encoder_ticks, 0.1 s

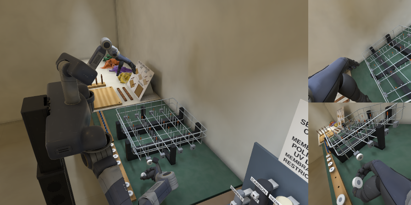R joints 75 69 -114 103 121 -53 -8, 313 -112 83, -62 53 -58, 74 63 -22, 28, tips 15 24 124, 24 67 125, 6 67 125, -10 42 56, -22 41 51. L joints 83 97 -38 83 90 -106 3, 400 459 447, 0 0 -100, -100 0 0, 96, tips 15 12 123, 21 -106 124, 4 -106 125, -13 -107 122, -28 -104 102. Torso joints 575. Base. Camera 29 -911 986, 34 81 -48, 92 -39 0
2896,2837,749,3214,3421,1440,1961,28,15,24,124,24,67,125,6,67,125,-10,42,56,-22,41,51,2994,3154,1619,2992,3070,846,2083,96,15,12,123,21,-106,124,4,-106,125,-13,-107,122,-28,-104,102,575,0,0,2048

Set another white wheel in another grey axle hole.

2874,2827,751,3149,3475,1454,2068,13,16,38,121,23,60,123,6,60,123,-10,43,56,-21,41,51,2994,3154,1618,2993,3070,846,2083,96,15,12,123,21,-106,124,4,-106,125,-13,-107,122,-28,-104,102,575,0,0,2048
